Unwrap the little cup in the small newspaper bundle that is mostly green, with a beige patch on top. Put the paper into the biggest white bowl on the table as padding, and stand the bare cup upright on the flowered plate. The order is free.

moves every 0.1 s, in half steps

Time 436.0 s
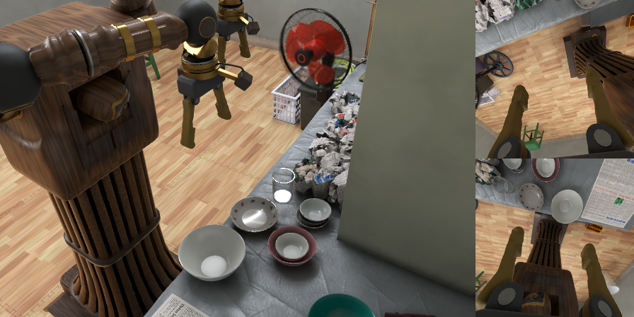C539 R480620419500600500442500419100e413565381 L491628506499600500442500419100e428528494

R496500501 L496500501500500500460
L514514497500510500460
L539540489500524500460
L561566480500538500460
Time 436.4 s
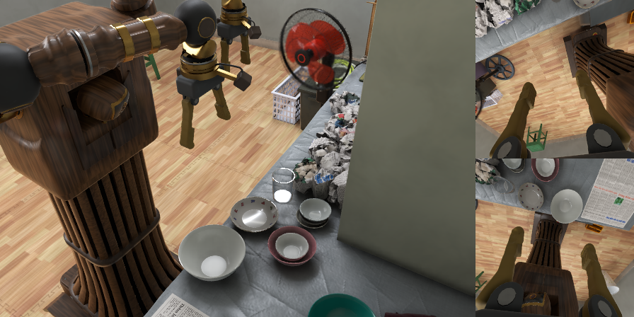C539 R479620419500600500442500419100e413565381 L494631505499600501437499423062e432528495

L575580477500546498460
R497498503 L578584474498550499460
L578584474498552499460
L580584473498552499476
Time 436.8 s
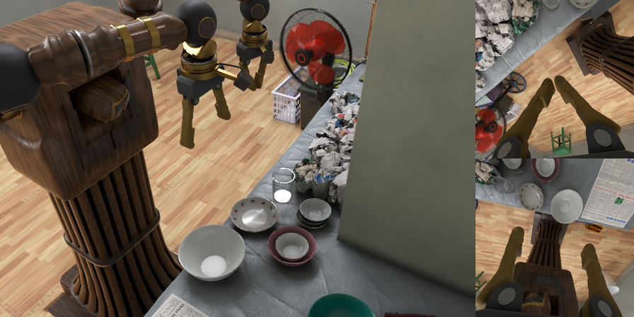C539 R479620419500600500442500419100e413565381 L507644501498600500418499442000e452531498

L580586473500552498500
L580586473499552496500e629578482
L580586473499552496500
L580584475499550496500
